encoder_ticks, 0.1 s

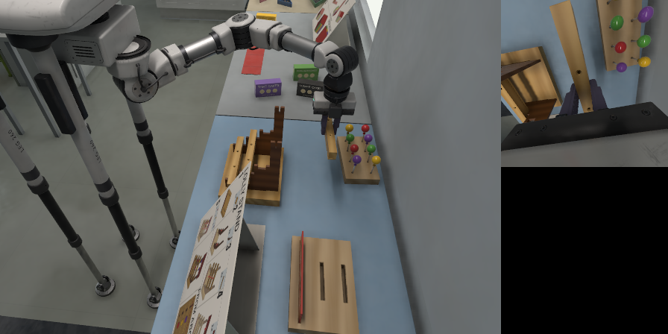R joints -45 100 86 85 81 94 43, 814 19 188, 1 0 -100, 99 11 1, 22. Torso joints 682. Base. Camera 733 -815 856, -13 69 -71, 98 18 -1
1538,3186,3029,3010,2968,3122,2538,22,682,0,0,2048

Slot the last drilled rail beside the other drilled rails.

1505,3226,2984,3079,2921,3153,2496,1,682,0,0,2048
